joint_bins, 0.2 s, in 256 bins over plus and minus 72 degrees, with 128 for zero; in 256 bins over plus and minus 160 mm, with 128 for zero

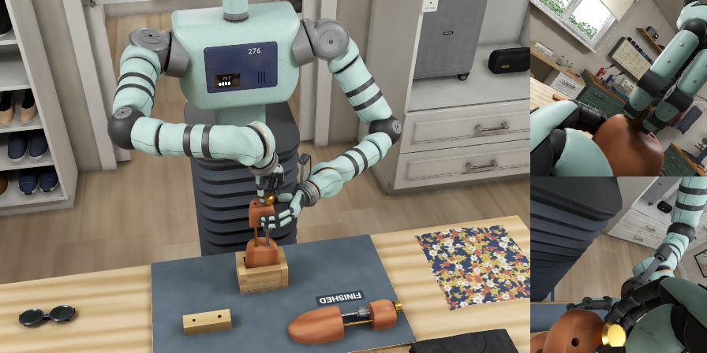R joints 80 29 -64 81 -105 103 81, 421 2 280, 13 -14 -98, -67 72 -18, 20, tips 13 24 104, 21 55 105, 5 57 105. L joints 19 35 -46 109 35 -6 92, 414 -10 231, -1 -100 -4, -100 1 -5, 50, tips 12 -9 104, 17 -71 105, 3 -71 105. Torso joints 436. Base. Camera 1423 -168 1153, -77 13 -62, 17 98 -1

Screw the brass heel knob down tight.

127 129 129 130 128 126 132 16 128 127 128 128 128 128 128 128 128 128 128 128 128 128 128 128 109 128 127 128 128 130 127 128 128 128 128 128 128 128
